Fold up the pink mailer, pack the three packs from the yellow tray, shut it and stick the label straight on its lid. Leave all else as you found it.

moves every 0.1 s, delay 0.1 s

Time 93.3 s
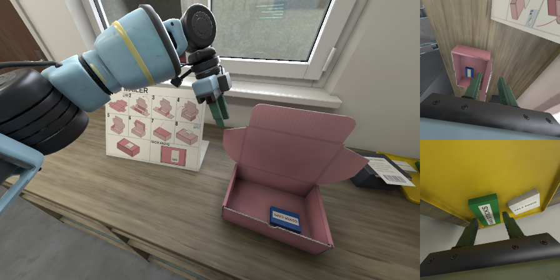C539 R702605332534581548418500558054e634552247 L505554338532594488535500594036e432525297

R500510499499500500497
R500510499499500501496
hold
R499509500499500502497
hold
hold
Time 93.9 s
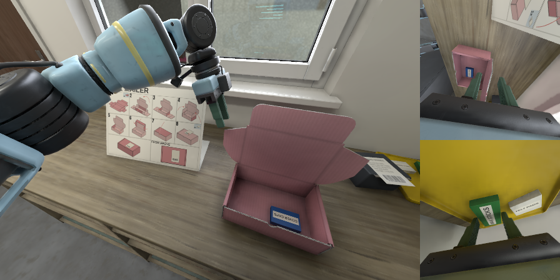C539 R703605332536580549418501558049e635553247 L505554338532594488535500594036e432525297

hold
hold
R499509500499500502496
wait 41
R499508500
R499501500
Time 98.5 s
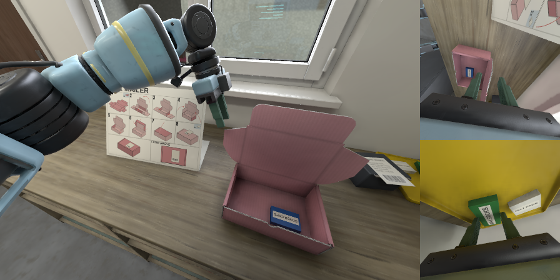C539 R703605332535580549418500558045e634553247 L505554338532594488535500594036e432525297

R500491500
R500479500499500501497
R499471499500500501496
R499480499
R500492500500500500497
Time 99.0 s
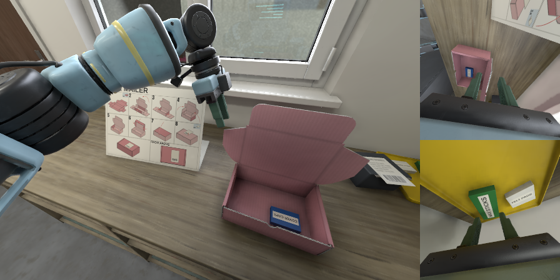C539 R702598332534581548418500558041e635549246 L505554338532594488535500594036e432525297

hold
R500500501500500500497
R500500500
R500500500500500500497
hold
